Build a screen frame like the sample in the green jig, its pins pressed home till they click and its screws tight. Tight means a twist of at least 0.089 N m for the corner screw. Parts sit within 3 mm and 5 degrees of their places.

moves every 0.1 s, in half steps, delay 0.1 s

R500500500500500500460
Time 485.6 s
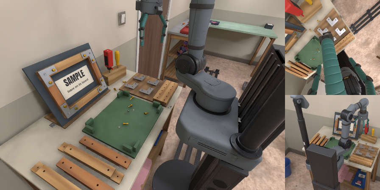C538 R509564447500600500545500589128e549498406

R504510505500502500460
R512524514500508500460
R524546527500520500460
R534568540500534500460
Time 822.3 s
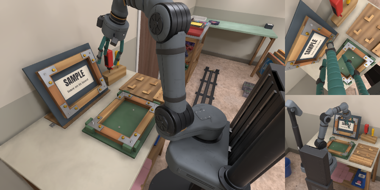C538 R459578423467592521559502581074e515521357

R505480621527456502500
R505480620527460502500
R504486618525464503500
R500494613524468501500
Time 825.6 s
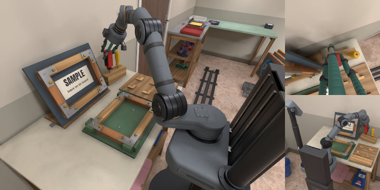C538 R446597475454583530512472595049e505539400

R500458500
R500432500
R502416499
R500408496
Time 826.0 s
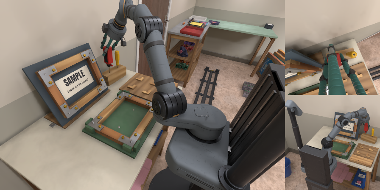C538 R446588475454583530512472595049e506537401

R498408486
R498420460
R499434431
R498456408
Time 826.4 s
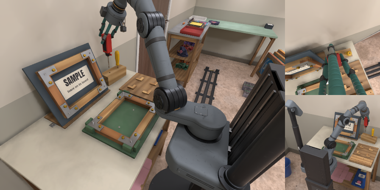C538 R446570471454583530512472595049e507533402

R498482397
R498496397
R500498396
R502498395499500498500
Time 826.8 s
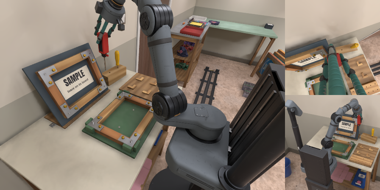C538 R445564450453583531513472595049e510525381

R501498393
R499498394
R498500397e520492418
R499500399
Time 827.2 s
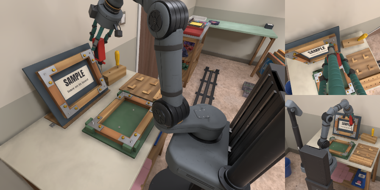C538 R445564426453583531513471595049e515520360

R501498398
R500498396
R500498396
R499498394
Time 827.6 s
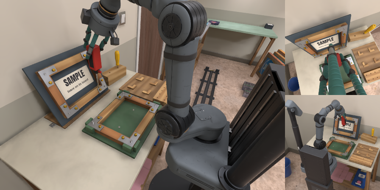C538 R445564404453583531513471595049e522518343

R498502397
R500514400
R500528407500498500500
R500550426
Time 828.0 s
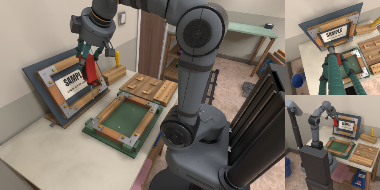C538 R444565381453583531513471595049e529518331

R500566448
R501564471
R502548490
R503530497
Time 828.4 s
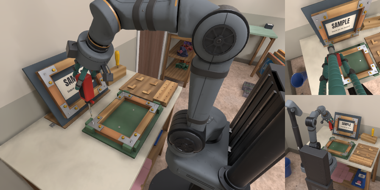C538 R444578369453582531512471595049e534518325

R502516499
R502506499
R501502502
hold
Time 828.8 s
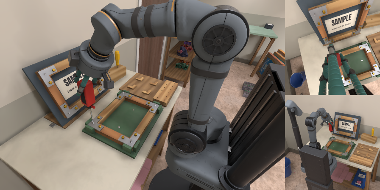C538 R444583368453583531512471595049e534518325

hold
hold
hold
R502500504497500499500
hold
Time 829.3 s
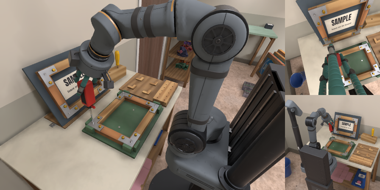C538 R444583368453583531512471595049e534518325

R501502502
R501504497
R501504497
R500506500
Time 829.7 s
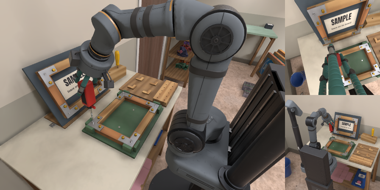C538 R444584369453583530512472595049e533518325

R501506502
R502506499
R504506498
R502506499
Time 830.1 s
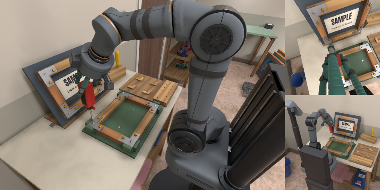C538 R444585369453583530512472595049e533518325

R500510500
R500512500
hold
R502514499
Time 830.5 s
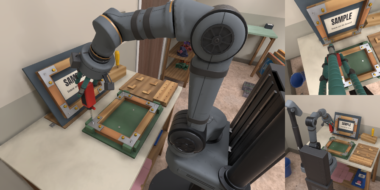C538 R444586369453583530512472595049e533517325

hold
hold
R500514500
hold
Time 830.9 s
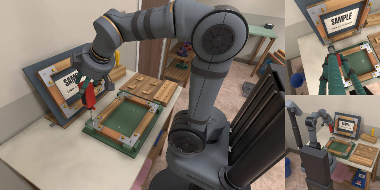C538 R444586369452583530512472595049e533518325

R500514500
hold
R502514499
hold
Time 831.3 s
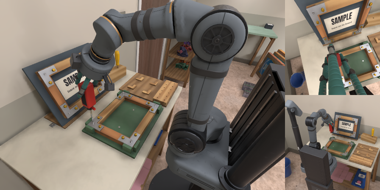C538 R444586369453583530512472595049e533518325

R500514500
R500514500
hold
R502514499
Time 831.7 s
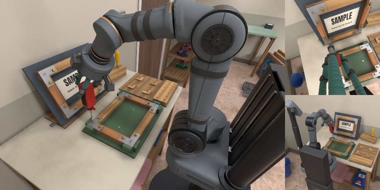C538 R444586369453583530512472595049e533518325

hold
R500514500
R500514500
hold
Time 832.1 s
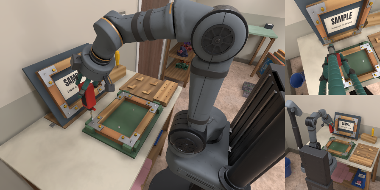C538 R444587369452583530512472595049e533518325

R502514499
hold
R500514500
R500514500
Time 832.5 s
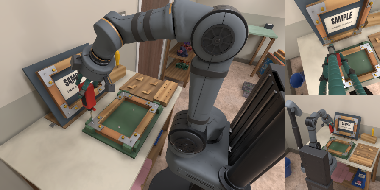C538 R444587369452583530512472595049e533518325

hold
hold
R500514500
hold
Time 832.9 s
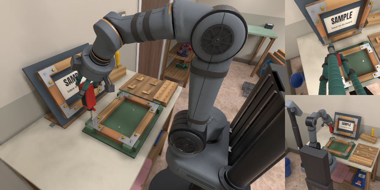C538 R444587369453583530512472595049e533518325

hold
R502514499
hold
hold
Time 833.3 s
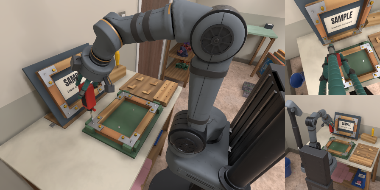C538 R444588369453583530512472595049e533518325

hold
R500512500
hold
hold
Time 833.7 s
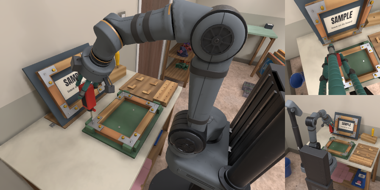C538 R444588369452583530512472595049e533518325

R502512499
R502514499
hold
hold
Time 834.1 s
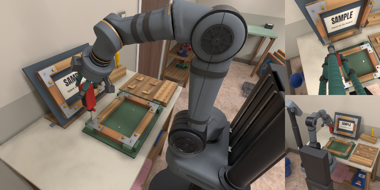C538 R444588369452583530511472595049e533518325

hold
R503516501
hold
hold
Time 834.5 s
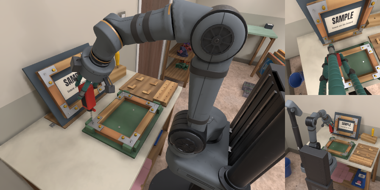C538 R444588368452583530510471595049e533518325

hold
hold
hold
Re498500512
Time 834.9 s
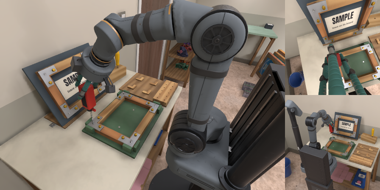C538 R444588369452583530510472595049e533518325

Re502498521
Re501500523
Re501500523
Re500500526
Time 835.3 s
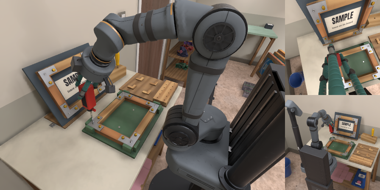C538 R444588369452582530510472595049e534517328

Re501500528
Re500502530
R500516500e501502532
Re499502533
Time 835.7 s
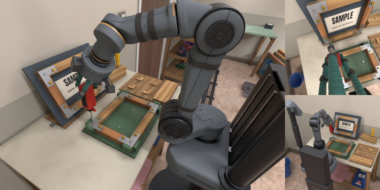C538 R444588369452582530511471595049e536518334

Re499500533
Re499500535
Re498500538
Re498500538
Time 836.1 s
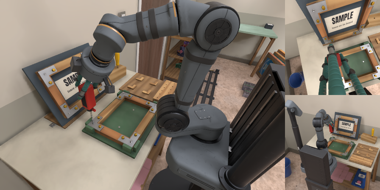C538 R444588369452582530511471595049e537518341

Re497500538
Re495500539
Re494498537
Re492498538
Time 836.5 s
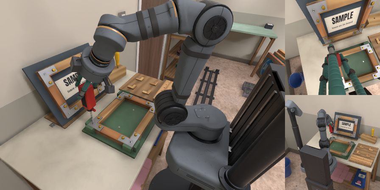C538 R444588369452582530511471595049e537518350

Re490498539
Re489498537
Re489498537
Re487498536
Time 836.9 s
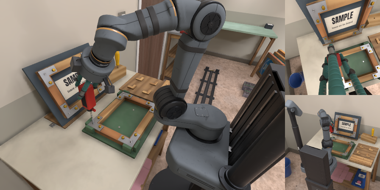C538 R444588369452582530511471595049e536518358

Re488498533
Re487498531
Re486498530
Re485498526
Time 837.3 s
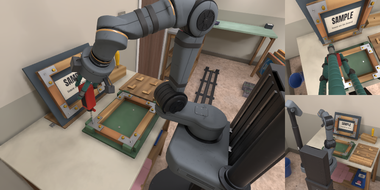C538 R444588369452582530511471595049e534518365

Re486500523
R500512500497494497500
R498506496497480499500e512500528
R498500494499478498500
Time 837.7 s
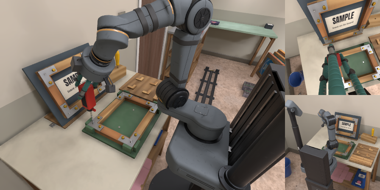C538 R444588369451583528507472596049e533517370

R498498496497488499500
R500488496
R504470494
R525460487500508500500
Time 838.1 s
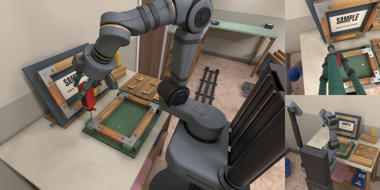C538 R444586367450583524499472596049e535517373

R559462475500522500500
R585472460500536500500
R602482453502546499500e497504493
R608490453502552499500
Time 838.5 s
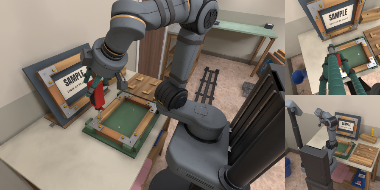C538 R458579361455583532518473595049e539518373

R608494453500554500500e468498476
R605498452499550498500e462494471
R597502457501542497500e465494467
R577510468502532499500
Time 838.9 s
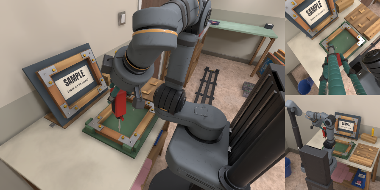C538 R482578351470583546551473582049e533518369

R552518478500522500500
R531520487499512498500
R513518495
R502512499
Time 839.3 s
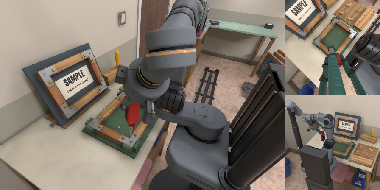C538 R492582346476583551561472574049e530517364

hold
R500500500
hold
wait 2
R501502502
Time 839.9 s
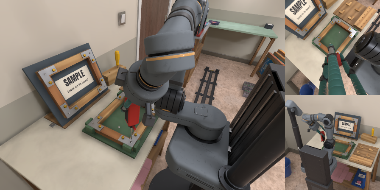C538 R491583346477583550561472574049e529517364

R502504504498502501500
R502504504
R501504502
R500504500
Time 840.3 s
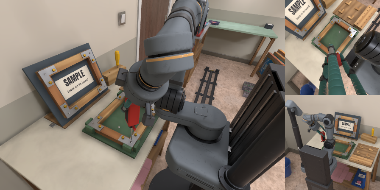C538 R492584347477583550562473574049e530517365

R500504500
R500506500
R502508499
R502506499
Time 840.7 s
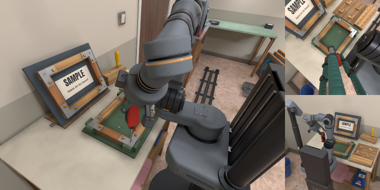C538 R492586347477583550562473574049e530517365

R501506497
R499508498
R500510500
R500512500
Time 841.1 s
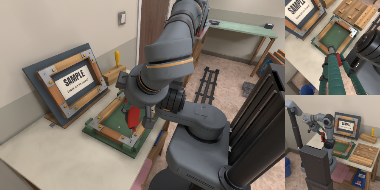C538 R492586347476583551562473574049e529517364

R500514500
hold
hold
R498514501
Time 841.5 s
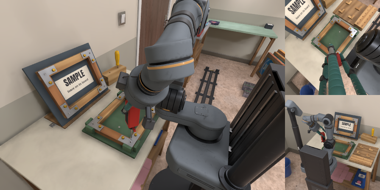C538 R492586347476583551562473574049e529517364

hold
hold
hold
R498512501
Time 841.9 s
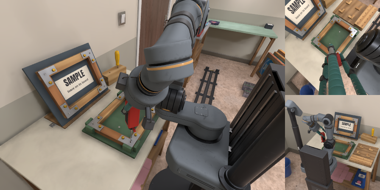C538 R492587347476583551562473574049e529517364

hold
R500512500
hold
hold
